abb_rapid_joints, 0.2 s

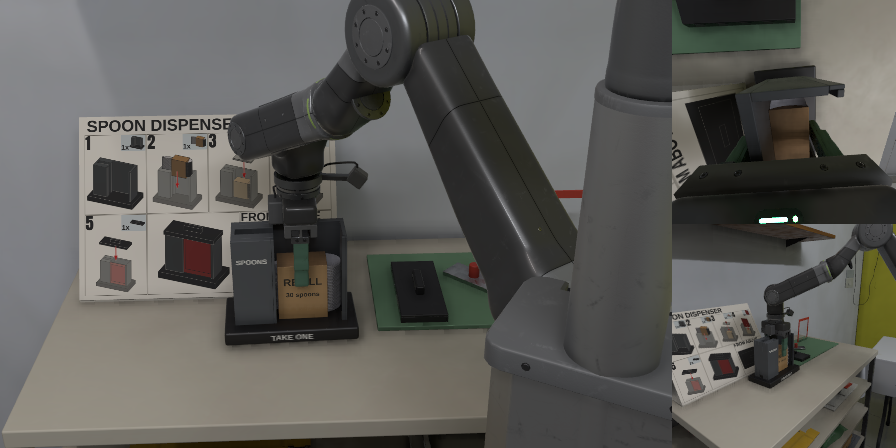R joints -66 55 60 0 65 122, 377 548 98, 0 0 -100, -83 -56 1, 68. Torso joints 470. Base. Camera -593 -61 715, 79 44 -43, 49 -87 0
MoveAbsJ [-65.7,54.8,60.0,0.2,65.4,121.7], vmax, fine, tool0;
g_MoveTo 68.4;
Set_torso [470.1];
Set_base [0.0,0.0,0.0];

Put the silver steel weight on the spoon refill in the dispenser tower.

MoveAbsJ [-65.7,53.4,59.3,0.2,67.5,121.7], vmax, fine, tool0;
Set_base [0.0,-0.2,0.0];
